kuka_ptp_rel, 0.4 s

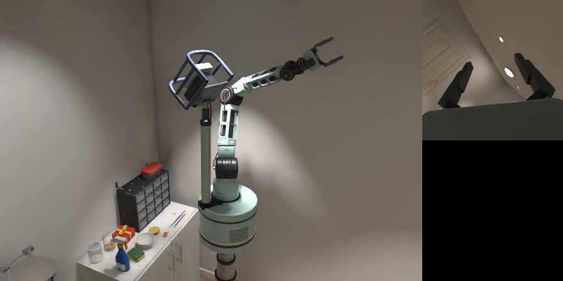R joints -160 -27 44 87 45 -7 -94, -298 -340 2033, -80 -38 47, 23 54 81, 80. Torso joints 411. Camera -1302 590 2107, 87 -33 -36, -35 -94 0

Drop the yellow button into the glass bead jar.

PTP_REL {A1 8.80, A2 -4.70, A3 -3.55, A4 -0.61, A5 1.23, A6 3.06, A7 0.97}
